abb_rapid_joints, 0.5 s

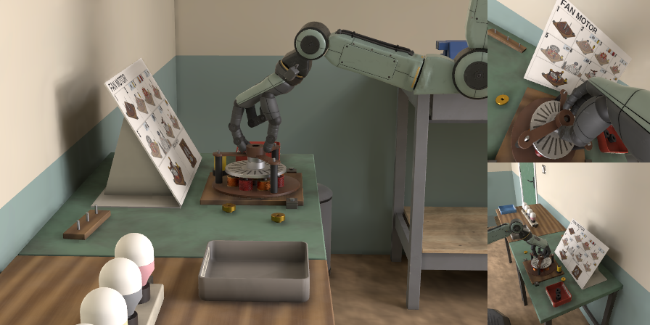R joints 9 -1 107 -8 -70 12, 568 -88 110, 0 0 -100, 93 -37 0, 34, tips 19 29 148, 31 82 150, 8 82 150, -14 52 68. Torso joints 772. Base. Camera 529 1663 511, 4 -97 -25, -100 -4 -1
MoveAbsJ [9.4,-0.6,107.0,-7.9,-70.1,12.3], vmax, fine, tool0;
g_MoveTo 34.1;
Set_thumb [18.6,28.7,148.2];
Set_index [30.8,81.9,149.8];
Set_middle [7.6,81.9,149.8];
Set_ring [-13.8,51.5,67.6];
Set_torso [771.8];
Set_base [0.0,0.0,0.0];

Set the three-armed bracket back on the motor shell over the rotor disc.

g_MoveTo 51.9;
Set_thumb [19.3,20.0,148.5];
Set_index [31.0,91.0,150.0];
Set_middle [7.6,91.6,150.0];
Set_ring [-13.8,49.1,74.2];
